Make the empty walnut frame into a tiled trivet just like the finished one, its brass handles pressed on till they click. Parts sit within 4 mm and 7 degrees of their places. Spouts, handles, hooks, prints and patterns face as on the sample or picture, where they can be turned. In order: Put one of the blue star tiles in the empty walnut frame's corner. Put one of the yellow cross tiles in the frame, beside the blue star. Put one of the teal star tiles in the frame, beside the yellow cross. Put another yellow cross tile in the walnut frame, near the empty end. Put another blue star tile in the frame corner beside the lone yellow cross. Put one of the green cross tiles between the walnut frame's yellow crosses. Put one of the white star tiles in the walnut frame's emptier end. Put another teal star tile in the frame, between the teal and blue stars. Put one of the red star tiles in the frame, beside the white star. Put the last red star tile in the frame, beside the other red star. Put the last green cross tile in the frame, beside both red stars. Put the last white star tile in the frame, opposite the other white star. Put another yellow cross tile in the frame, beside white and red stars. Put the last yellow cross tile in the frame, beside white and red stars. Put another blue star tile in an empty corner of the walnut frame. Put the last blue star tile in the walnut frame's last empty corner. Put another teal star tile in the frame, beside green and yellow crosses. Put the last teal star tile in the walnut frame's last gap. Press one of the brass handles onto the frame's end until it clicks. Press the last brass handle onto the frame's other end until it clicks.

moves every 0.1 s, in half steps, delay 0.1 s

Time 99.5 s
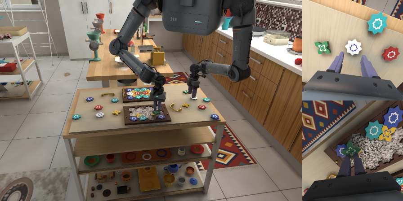C531 R511680523500600500402500521015e449591566 L578684581500600500527500404052e621606509

R433506514500454500500
R452512510500468500500
R473516505500482500500
R490510502500492500500
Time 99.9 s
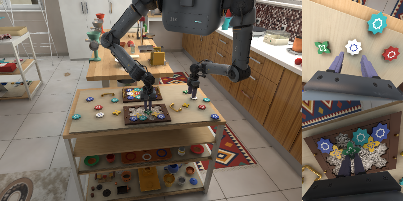C531 R497682526500600500401500488015e438582567 L578684581500600500527500404052e621606509

R499504501
hold
hold
R500506500 L499510501
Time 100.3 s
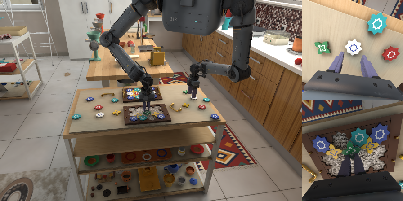C531 R496683526500600500401500484015e438582568 L578684581500600500527500404052e621606509

R500512503 L496522502
R500516503 L499524501
R500518500 L500522500500498500500
R500516500 L501516499
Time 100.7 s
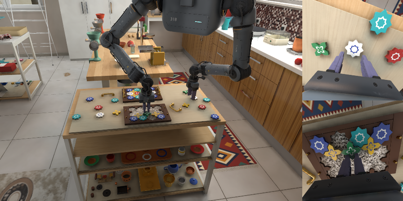C531 R496686527500600500401500484015e438582568 L578688581500600500527500404052e623605512

R500512500500500500510 L500512500500500500482
R501506501500500500507
hold
R500500500
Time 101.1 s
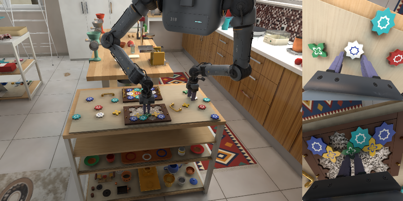C531 R496688527500600500401500484015e439583567 L578690581500600500527500404047e624605513

hold
hold
R499496499 L500498500
R499482499 L500484500
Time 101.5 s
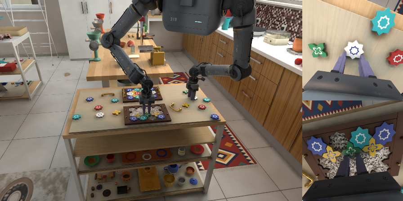C531 R496688527500600500401500484022e439583567 L578690581500600500527500404039e624605513

R493468499500504500530 L497468497500502500500
R459464497500518500500 L477456484500516500500
R420470491500534500500 L455454469500532500500
R389484487500546500500 L436472457500544500500
